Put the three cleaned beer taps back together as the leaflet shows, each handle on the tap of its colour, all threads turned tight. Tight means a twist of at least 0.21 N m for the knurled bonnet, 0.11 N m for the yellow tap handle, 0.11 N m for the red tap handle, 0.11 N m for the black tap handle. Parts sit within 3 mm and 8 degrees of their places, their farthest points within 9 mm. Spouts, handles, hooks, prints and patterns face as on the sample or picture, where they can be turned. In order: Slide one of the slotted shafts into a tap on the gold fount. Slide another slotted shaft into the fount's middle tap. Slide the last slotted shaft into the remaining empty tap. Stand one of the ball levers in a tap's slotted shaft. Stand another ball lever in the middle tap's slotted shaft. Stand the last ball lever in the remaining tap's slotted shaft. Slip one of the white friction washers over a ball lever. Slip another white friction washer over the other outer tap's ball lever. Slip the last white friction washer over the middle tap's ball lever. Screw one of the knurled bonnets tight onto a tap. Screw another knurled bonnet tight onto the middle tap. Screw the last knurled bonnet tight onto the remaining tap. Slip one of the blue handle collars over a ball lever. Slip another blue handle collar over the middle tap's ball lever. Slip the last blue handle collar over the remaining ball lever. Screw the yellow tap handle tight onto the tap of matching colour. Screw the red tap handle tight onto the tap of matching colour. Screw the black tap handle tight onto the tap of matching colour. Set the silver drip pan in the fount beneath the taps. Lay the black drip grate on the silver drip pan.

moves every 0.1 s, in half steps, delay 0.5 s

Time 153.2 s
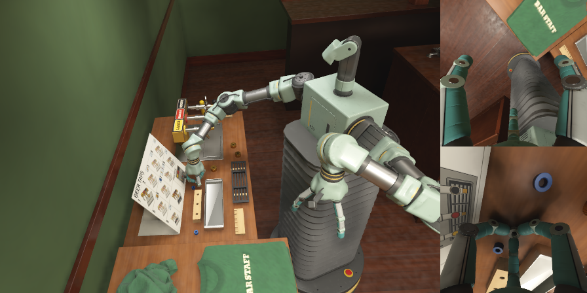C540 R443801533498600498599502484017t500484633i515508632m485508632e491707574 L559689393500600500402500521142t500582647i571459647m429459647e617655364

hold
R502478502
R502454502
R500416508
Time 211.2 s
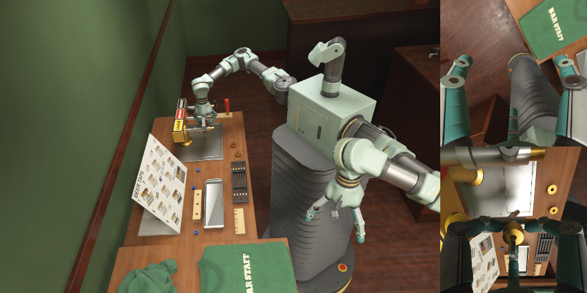C540 R457750589499600501594501466040t500472633i524514632m476514632e514677629 L567688387500600500400500503142t500582647i571459647m429459647e629656368

R504498502500354498500
R502496502500352500500
R502498502500352500500e498502500
R502496500500352500500
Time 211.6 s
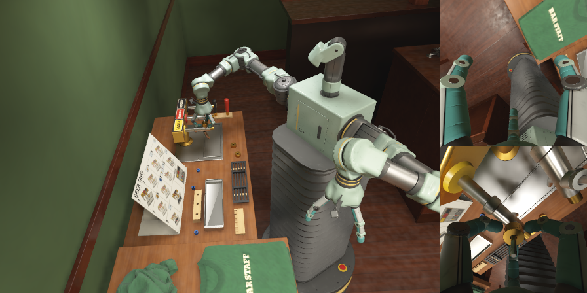C540 R457750589499600501593501537040t500472633i524514632m476514632e514677629 L567688387500600500400500503142t500582647i571459647m429459647e629656368

R502496500502354500500
R502496500502354500500
R502498502502354500500
R504498500500358500500
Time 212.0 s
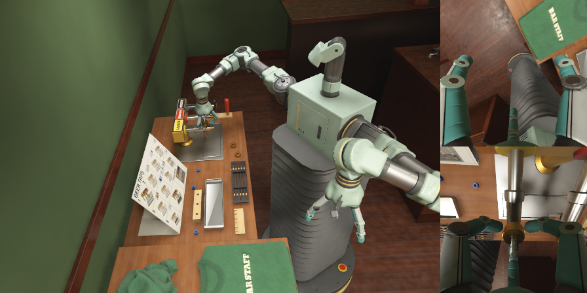C540 R457750589499600500536500593040t500472633i524514632m476514632e514675630 L567688387500600500400500503142t500582647i571459647m429459647e629656368

R502496502500372500500
R502496500500396500500
R502498500502434500500
R502498500
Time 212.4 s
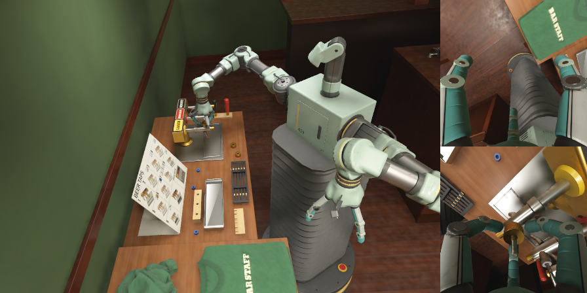C540 R457750589499600500448499585040t500472633i524514632m476514632e514675630 L567688387500600500400500503142t500582647i571459647m429459647e629656368

R502498500500488500500
Rt500505500i496498500m504498500
hold
Rt500505500i496498500m504498500
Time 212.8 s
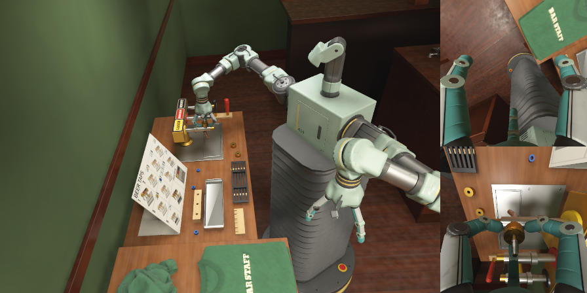C540 R457750589499600499410499543040t500472633i524514632m476514632e514674629 L567688387500600500400500503142t500582647i571459647m429459647e629656368

Rt500503500i496497500m504498500
Rt500499500i496497500m504498500
Ri499499500m501499500
Rt500503497i494496496m506496496
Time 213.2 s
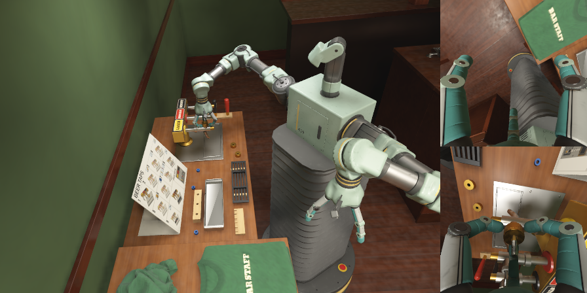C540 R457750589499600499406499534036t500474633i523513632m477513632e514674629 L567688387500600500400500503142t500582647i571459647m429459647e629656368

Rt500508495i489493492m511494492
R504498500500512500500t500509495i487493491m513493491e500510502
R504496500500542500500t500506498i491495495m509496495
R504496500500578500500t500505498
R504496500500610500500m508495496
R504496500500630500500
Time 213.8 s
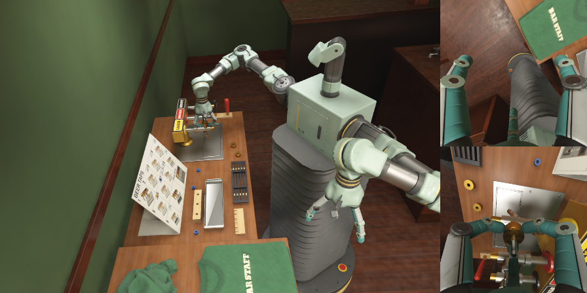C540 R457750589499600499406499534030t500476632i520511633m481511633e514674629 L567688387500600500400500503142t500582647i571459647m429459647e629656368

R504496500500640502500
R504496500500646502500t500506497i489496494m508494495
R502496500500648502500t500507496i487495492m510493493
R502496500498648502500t500508495i486494491m511492492e496510500
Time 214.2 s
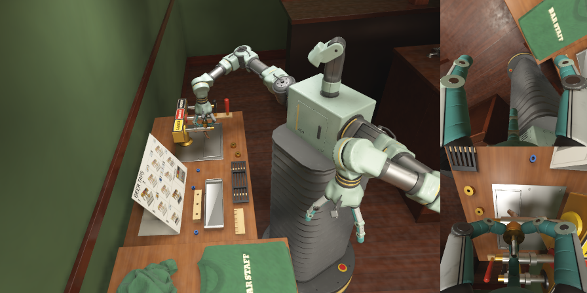C540 R457750590499600499414500551027t500478632i520510632m482511631e514675630 L567688387500600500400500503142t500582647i571459647m429459647e629656368

R502496500498648502500
R502496500498648502500
R502496500498648502500
R502496500500648500500
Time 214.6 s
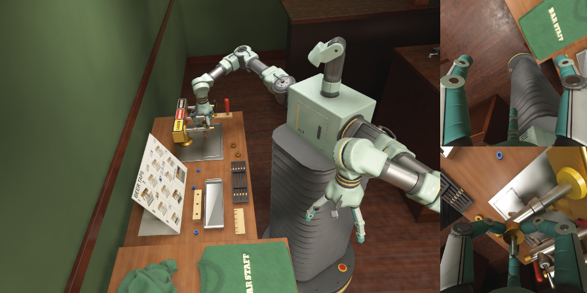C540 R457750589499600500481500598027t500478632i520510632m482511632e514675630 L567688387500600500400500503142t500582647i571459647m429459647e629656368

R502496500500646500500
R502496500500646500500e494510500
R502496502500648502500
R502496502498648502500
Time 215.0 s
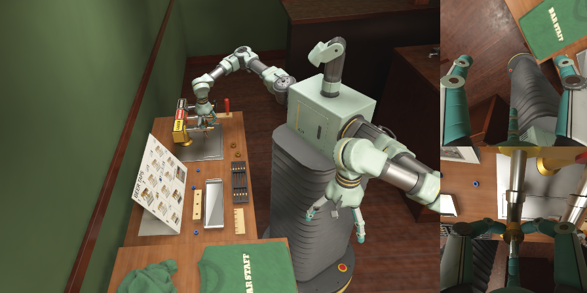C540 R457750589499600500551500586027t500478632i519510632m482511631e514676630 L567688387500600500400500503142t500582647i571459647m429459647e629656368

R502496502498648502500
R504496502498648500500i486495492
R504496502500648500500
R504496502500648500500
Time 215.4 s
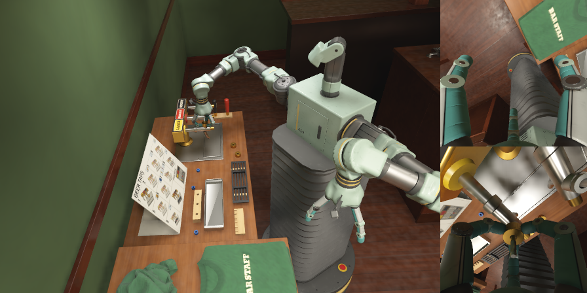C540 R457750589499600501598500522027t500478632i519510632m482511631e514676629 L567688387500600500400500503142t500582647i571459647m429459647e629656368

R504496502500648500500e498510498 Le498498500
R504496502500648500500
R504496502498648502500
R504496502500644502500
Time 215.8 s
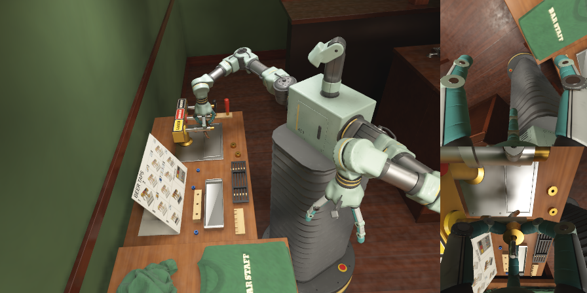C540 R457750589500600501576501435027t500478632i519510632m482510632e514677629 L567688387500600500400500503142t500582647i571459647m429459647e629656368

R504496500500632502500
R504496500500608500500
R504496500498568500500
hold
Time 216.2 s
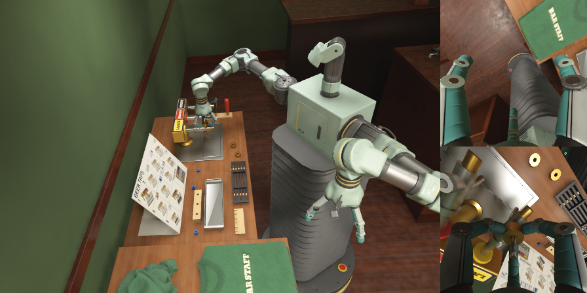C540 R457750589500600501514501401027t500478631i519511632m481511632e514678630 L567688387500600500400500503142t500582647i571459647m429459647e630656369

R504496500500512500500
hold
hold
Rt500507496i489495494m511493493
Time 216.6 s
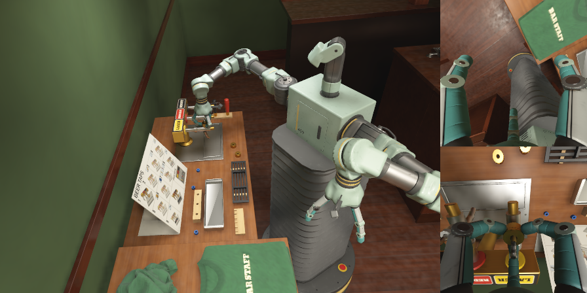C540 R457750589500600500443500418027t500478631i519511632m481511632e514679630 L567688387500600500400500503142t500582647i571459647m429459647e630656369

Rt500503499i495498498m505497498
Rt500499500i501500500m500500501
Rt500498500i501501500m498501500
Rt500497500i502501500m498501500
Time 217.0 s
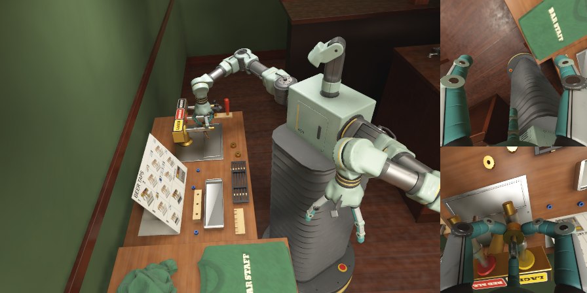C540 R457750589500600500431500427027t500478631i519511632m481511632e514679630 L567688387500600500400500503142t500582647i571459647m429459647e630656369

Rt500496500i503502499m497502499
hold
Ri502501500
Rm498501500
Ri501500501
R502498500500498500500t500499501
R502496500500474500500
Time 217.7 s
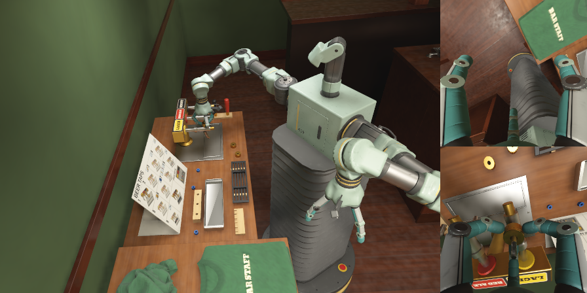C540 R457750589500600500431500427035t500474632i522513632m478513632e514679630 L567688387500600500400500503142t500582647i571459647m429459647e630656369

R502496500500442500500m500500501
R502496500500404500500i501501500e500502502
R502498500500378500500
R502498500500364500500
R502498502500358500500
R502496500500354500500
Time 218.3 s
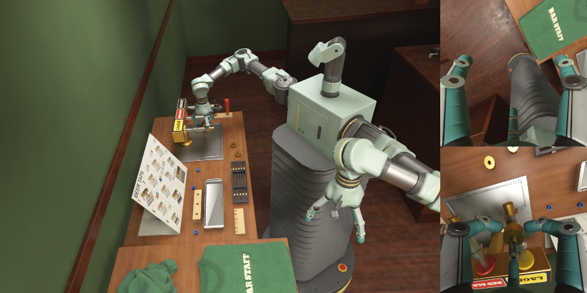C540 R457750589500600500434500425039t500472632i523513632m476514632e514679630 L567688387500600500400500503142t500582647i571459647m429459647e629656369

R504496500500354500500
R504496500500352500500
R504498500500354500500e496500500
R502498500500354500500
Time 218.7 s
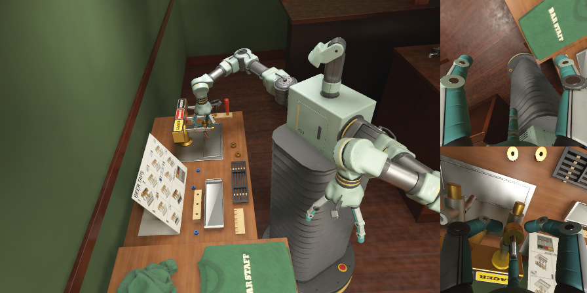C540 R457750589500600500487500401040t500472633i524514632m476514633e514678630 L567688387500600500400500503142t500582647i571459647m429459647e629656369

R502498500500354500500
R502498500500352500500
R502496500500352500500
R502496500500352500500e494502500
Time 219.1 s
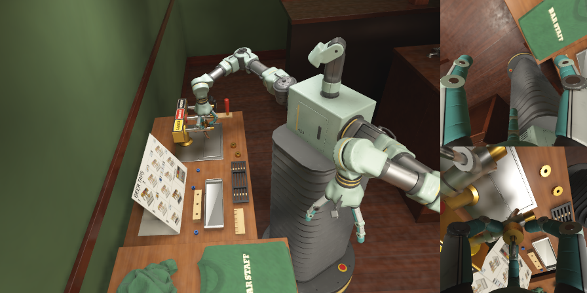C540 R457750589500600500563500423040t500472633i524514632m476514633e514677630 L567688387500600500400500503142t500582647i571459647m429459647e629656369

R502496500500354500500
R502498500500354500500
R502498502500354500500
R502498500500352500500
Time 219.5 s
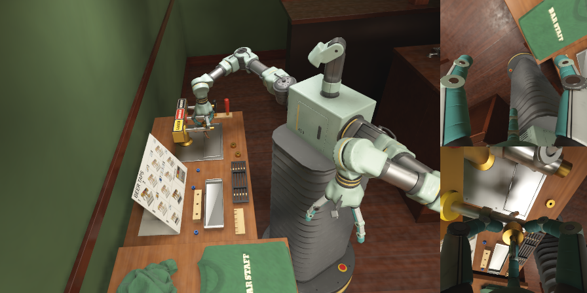C540 R457750589500600500600500504040t500472633i524514632m476514633e514676629 L567688387500600500400500503142t500582647i571459647m429459647e629656369

R502496500500352500500
R502496500500354500500
R502496500500354500500e498500500
R504498500500354500500
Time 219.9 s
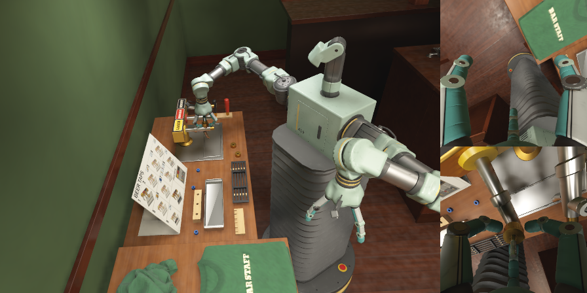C540 R457750589500600500573500568040t500472633i524514632m476514633e514676629 L567688387500600500400500503142t500582647i571459647m429459647e629656369

R502498500500354500500
R502498500500364500500
R502496500500380500500
R502498500500414500500
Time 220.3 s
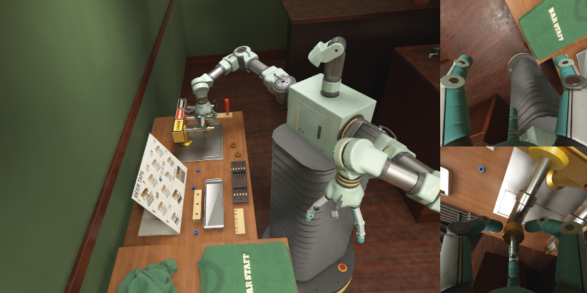C540 R457750589500600500499500600040t500472633i524514632m476514633e514675629 L567688387500600500400500503142t500582647i571459647m429459647e630656369

hold
hold
R502496500500494500500t500503500i498499500m502498500
Rt500505500i496497500m505497500
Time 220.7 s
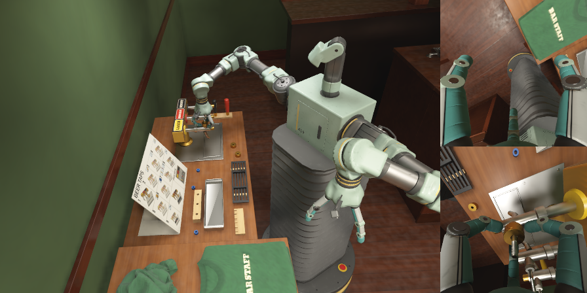C540 R457750589500600500428500569040t500472633i524514632m476514633e514675629 L567688387500600500400500503142t500582647i571459647m429459647e630656369

Rt500505500
Rt500504500i496498500m505497500
Rt500503500i496498500m505497500
Rt500498500i496498500m500500499
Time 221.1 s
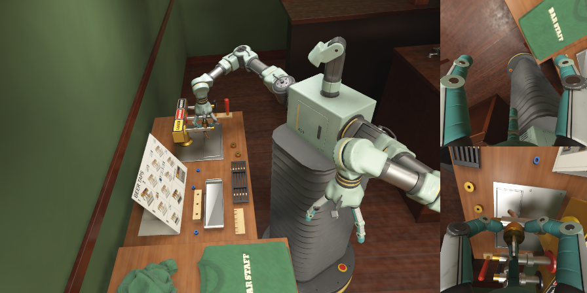C540 R457750589500600500407500538040t500472633i524514632m476514633e513674629 L567688387500600500400500503142t500582647i571459647m429459647e629656369

Rt500501498i496498497m505497496
R504498500t500505496i491495494m510494493
R504498500500502500500
R504496500500526500500
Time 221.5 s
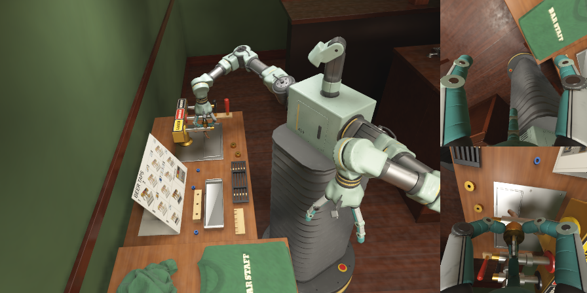C540 R457750589500600500407500537029t500477633i520511633m481511634e513674629 L567688387500600500400500503142t500582647i571459647m429459647e629656369

R504496500500558500500t500505498i491495495m510495494e496512500
R504496500500596500500t500506497i490495494
R504496500500622500500i488495493m511493492
R504496500500636500500m511493493
R504496500500644500500t500505498i490496495m509494495
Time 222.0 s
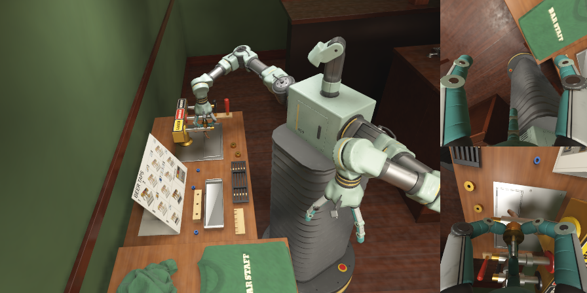C540 R457750589500600500407500538027t500478631i519510632m482510632e513674629 L567688387500600500400500503142t500582647i571459647m429459647e629656369

R504496500500646500500t500505497m510494494
R504496500502646500500t500507496i488495493m511493493
R502496500502646500500i487494492m512492491
R502496500502648502500t500508495i486494491m513492491
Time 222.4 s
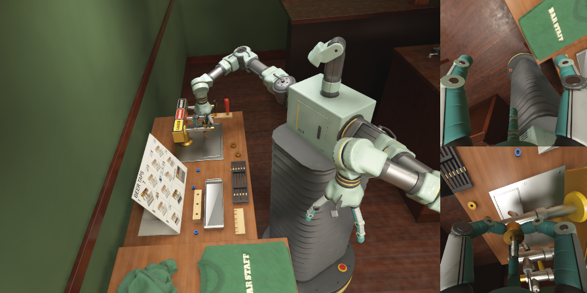C540 R457750590500600500446500584027t500478631i519510632m482510632e514676629 L567688387500600500400500503142t500582647i571459647m429459647e630656369

R502496500500648502500i486494492e498510502
R502496500500648502500
R502496500500646500500
R502496500500646500500
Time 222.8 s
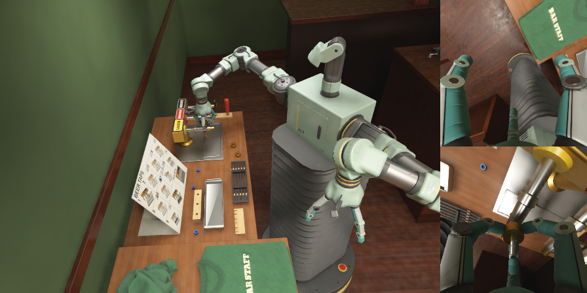C540 R457750589501600500514500599026t500478632i519510632m482510632e514676629 L567688387500600500400500503142t500582647i571459647m429459647e630656369

R502496500500646500500
R502496500500648500500
R502496502500648500500
R502496502500648500500e498508500
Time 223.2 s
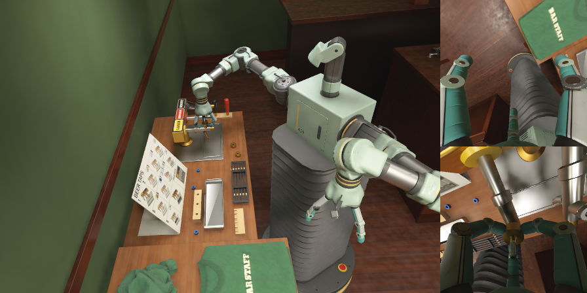C540 R457750589500600500588500548026t500478631i519510632m482510632e514677629 L567688387500600500400500503142t500582647i571459647m429459647e630656369

R502496502502646500500
R504496502502646500500
R504496502500646500500
R504496502500648500500
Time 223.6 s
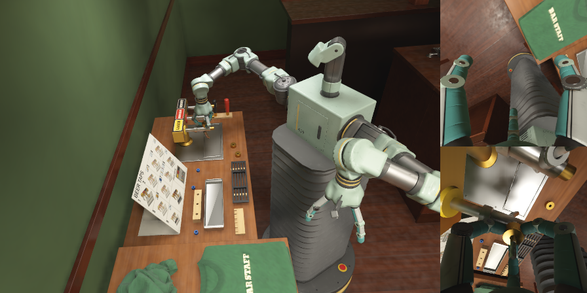C540 R457750589500600500595500469026t500478631i519510632m482510632e514677629 L567688387500600500400500503142t500582647i571459647m429459647e630656369

R504496502500648500500
R504496502500646500500e498510500 Le498500498
R504496502500636500500
R504496502500620500500
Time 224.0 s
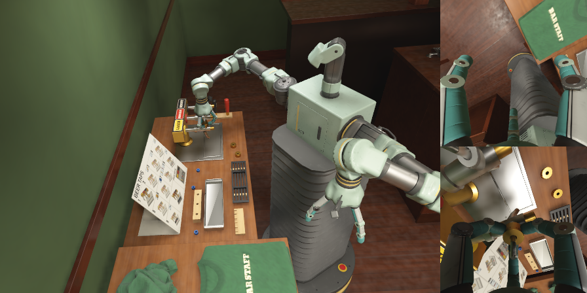C540 R457750589500600500551500414026t500478631i519510632m482510632e514678629 L567688387500600500400500503142t500582647i571459647m429459647e629656369

R504496502500586500500
hold
hold
hold
